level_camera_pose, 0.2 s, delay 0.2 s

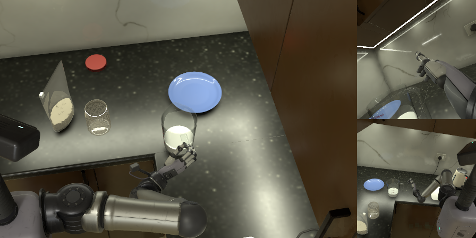R 15 1331 887, 14 5 99, 93 -35 -12, 0, tips 54 80 67, 20 67 88, 4 71 93, -11 66 89. Camera 1490, 1 80 60, 100 -1 0
R504833472514505599593465488000t500500500i500500500m500500500r500500500

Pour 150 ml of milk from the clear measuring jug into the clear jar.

R512840476530488595594490469000t500501499
